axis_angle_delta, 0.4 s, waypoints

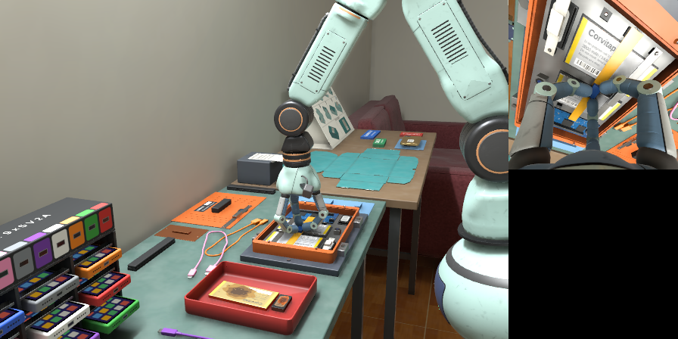R 331 29 30, -6 0 -100, 100 -1 -6, 17, tips 0 -11 132, 17 9 132, -18 9 132. Base. Camera 43 994 445, 37 -89 -26, -93 -37 -3

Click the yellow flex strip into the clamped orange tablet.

position: 0.0 0.0 -0.5; gripper: 0.3; thumb: 0.0 0.6 -0.4; index: -1.1 -0.4 -0.6; middle: 1.1 -0.5 -0.6
base: 0.0 0.0 0.0
